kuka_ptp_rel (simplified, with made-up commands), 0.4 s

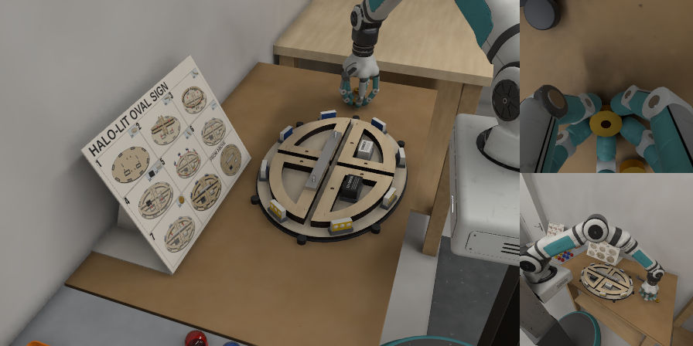R joints 60 59 74 0 46 14, 388 -559 16, 0 0 -100, 28 -96 1, 24, tips 0 -21 147, 19 -7 147, 12 16 148, -12 16 147, -20 -6 148. Torso joints 763. Base. Camera 292 849 786, 22 -77 -60, -96 -27 -1

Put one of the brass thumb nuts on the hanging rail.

GRIP(6.4)
SET_thumb({thumb_x 0.0, thumb_y 7.0, thumb_z -4.5})
SET_index({index_x -11.1, index_y 4.3, index_z -7.6})
SET_middle({middle_x -6.6, middle_y -9.6, middle_z -6.9})
SET_ring({ring_x 7.8, ring_y -9.7, ring_z -7.4})
SET_little({little_x 11.0, little_y 3.5, little_z -7.8})
